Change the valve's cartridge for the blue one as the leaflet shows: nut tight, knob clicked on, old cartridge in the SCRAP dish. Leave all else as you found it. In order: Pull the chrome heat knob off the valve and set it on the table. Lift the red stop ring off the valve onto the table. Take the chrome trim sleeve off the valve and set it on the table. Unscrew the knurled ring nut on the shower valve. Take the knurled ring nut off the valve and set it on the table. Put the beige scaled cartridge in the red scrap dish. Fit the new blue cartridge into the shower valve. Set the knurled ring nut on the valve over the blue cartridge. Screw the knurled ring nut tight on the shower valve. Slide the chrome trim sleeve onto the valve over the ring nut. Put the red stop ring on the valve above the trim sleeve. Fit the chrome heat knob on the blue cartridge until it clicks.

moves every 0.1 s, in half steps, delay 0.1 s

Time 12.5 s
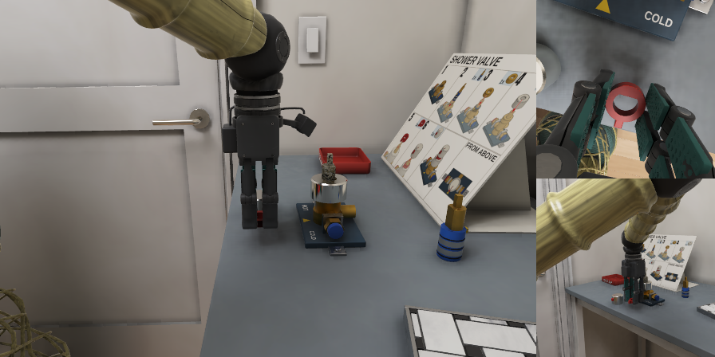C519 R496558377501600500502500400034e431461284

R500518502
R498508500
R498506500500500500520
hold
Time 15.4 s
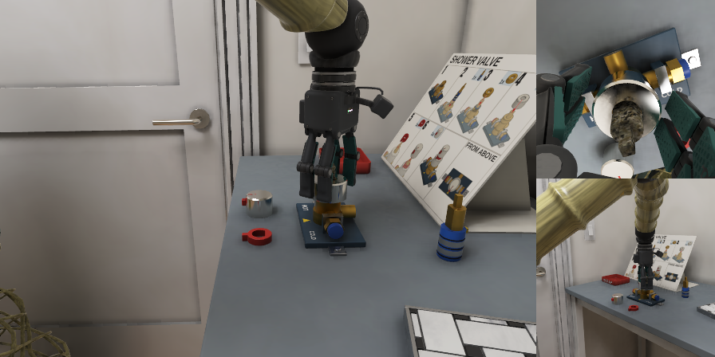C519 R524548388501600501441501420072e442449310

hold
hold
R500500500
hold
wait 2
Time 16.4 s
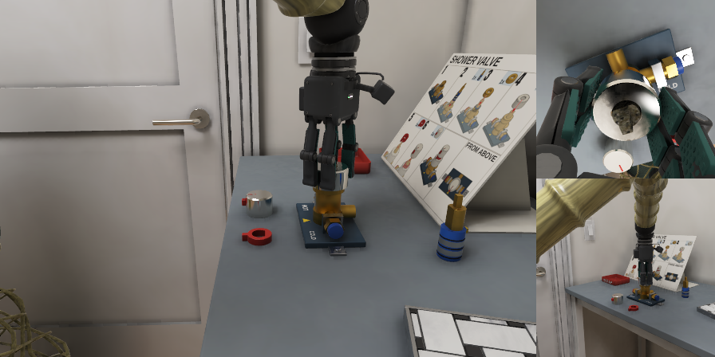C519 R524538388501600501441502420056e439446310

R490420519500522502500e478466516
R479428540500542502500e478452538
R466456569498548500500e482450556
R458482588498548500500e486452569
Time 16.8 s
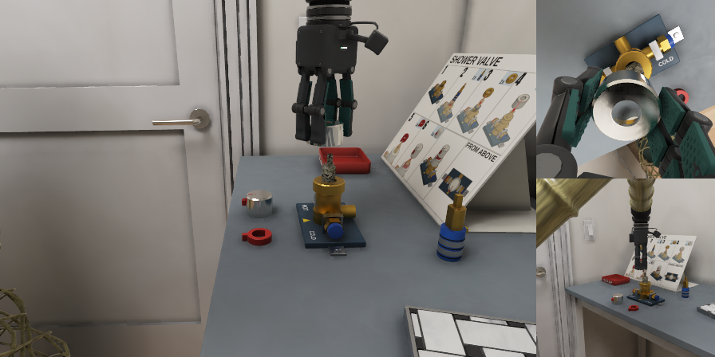C519 R520524396501600501422501437056e434437317

R455504596500550500500e489456577
R455512594502550500500e489460579
R459528582502552500500e491468576
R466546567502552500500e498476570
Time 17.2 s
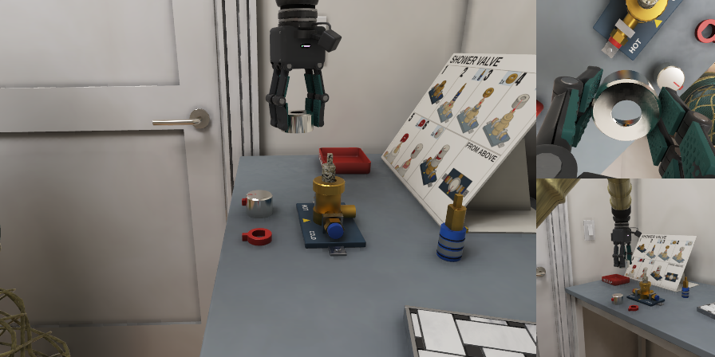C519 R510527416501600500404501471056e432428334

R479572544502552500500e507488563
R487590525502552500500e514498558
R493602509502550500500e518506554
R496602502502544500500e522512551
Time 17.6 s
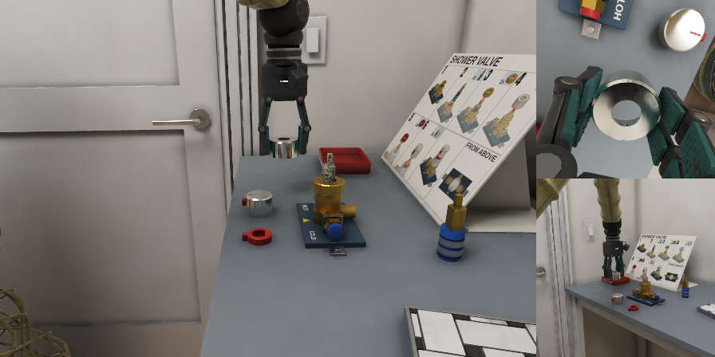C519 R507545423500600501400500509056e434427348

R500584500500526500500e524516535
R500562498e522518521
R498538500500502498500e513512510
R498520500e508506503
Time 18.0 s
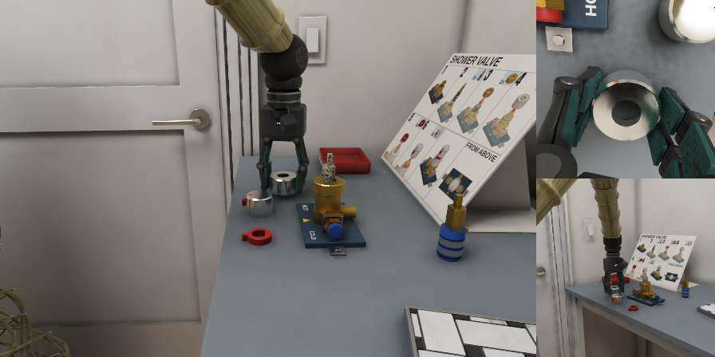C519 R507560423501600501402500521056e439431354

R500506500e504502502
R500504500500498500518e502502502
hold
hold
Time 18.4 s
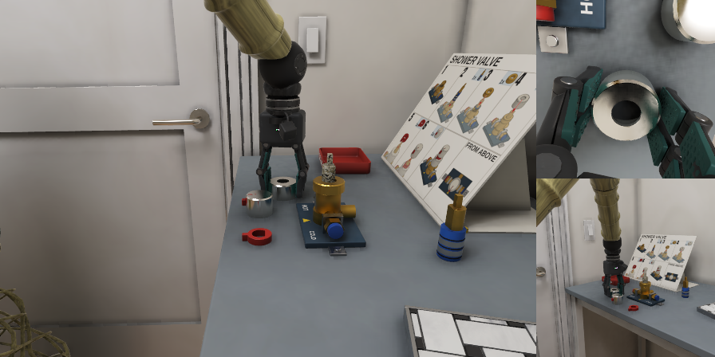C519 R507561423501600501402501521072e439431354

hold
hold
hold
R500462500
R500422500500502500500e468474480
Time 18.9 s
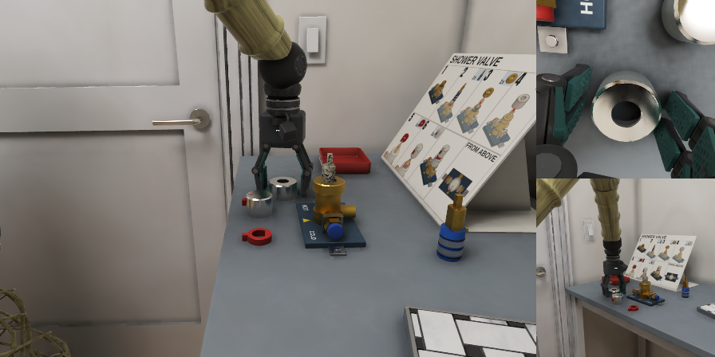C519 R507558423501600501402501521074e438430354

R498400500500512500500e460466479
R500402498500522500500e457464489
R508408487500528500500e457466491
R516414470500532502497e459472485
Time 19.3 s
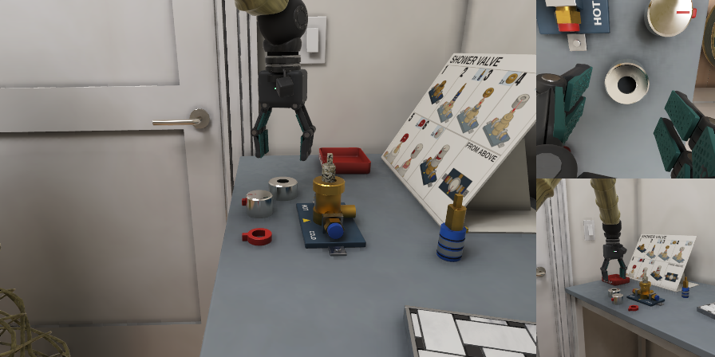C519 R508537421501600501406501534074e429422350

R526432447500532502497e470482479
R534456429500532500500e473482491
R541480418500530500500e471478521
R542492414498528500500e475476547
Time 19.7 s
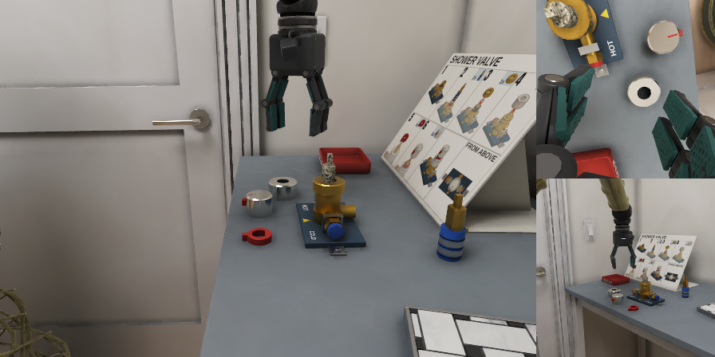C519 R515527407501600502417500556071e422418349

R542508416498528500500e485484563
R539524420498530500497e496492568
R531552439498530500500e512506572
R518574464498528500500e521514585
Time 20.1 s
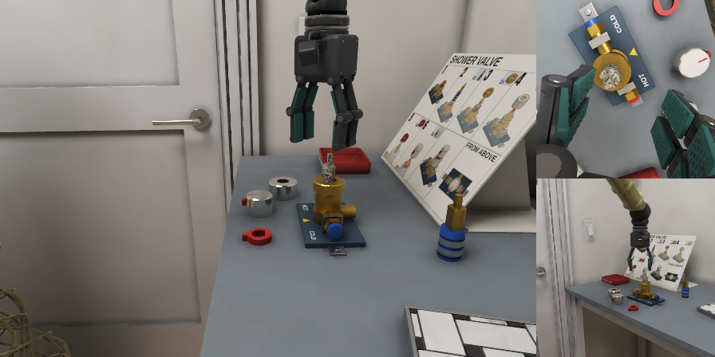C519 R523532390500600501431499573068e421416362

R506572485498518500500e519516577
R500552496e515512546
R498532500
R500518500500500498500
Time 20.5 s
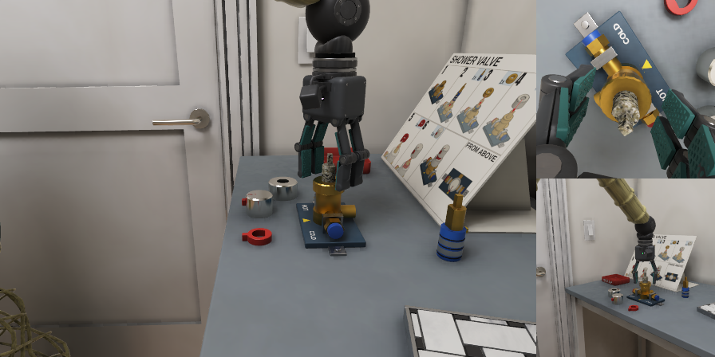C519 R524544388500600501437500578068e425419372

R500510502
R498502502
hold
R500498500500500500471
